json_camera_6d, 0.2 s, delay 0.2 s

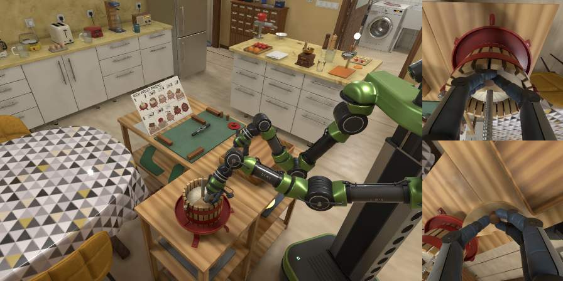R 130 91 1372, -19 77 60, 93 -4 35, 7, tips 0 -12 144, 12 13 146, -12 11 145. L 4 255 1153, -15 70 70, -72 41 -56, 2, tips 0 9 145, 12 -1 145, -12 -18 146. Base. Camera 1844, 2 -80 -60
{"right": {"position": [0.130, 0.091, 1.372], "rotation": [-0.300, -0.631, 0.715, 0.934, -0.043, 0.355], "gripper": 0.007, "thumb": [0.000, -0.012, 0.144], "index": [0.012, 0.013, 0.146], "middle": [-0.012, 0.011, 0.145]}, "left": {"position": [0.004, 0.255, 1.153], "rotation": [0.678, 0.589, -0.441, -0.720, 0.408, -0.562], "gripper": 0.002, "thumb": [0.000, 0.009, 0.145], "index": [0.012, -0.001, 0.145], "middle": [-0.012, -0.018, 0.146]}, "base": [0.000, 0.000, 0.000]}

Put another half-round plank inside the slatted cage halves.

{"right": {"position": [0.072, 0.069, 1.322], "rotation": [-0.400, -0.616, 0.678, 0.904, -0.142, 0.403], "gripper": 0.000, "thumb": [0.000, 0.008, 0.134], "index": [0.012, -0.010, 0.133], "middle": [-0.012, -0.004, 0.138]}, "left": {"position": [0.003, 0.252, 1.151], "rotation": [0.678, 0.588, -0.441, -0.720, 0.409, -0.561], "gripper": 0.011, "thumb": [0.000, 0.015, 0.145], "index": [0.012, -0.007, 0.145], "middle": [-0.012, -0.023, 0.146]}, "base": [0.000, 0.000, 0.000]}
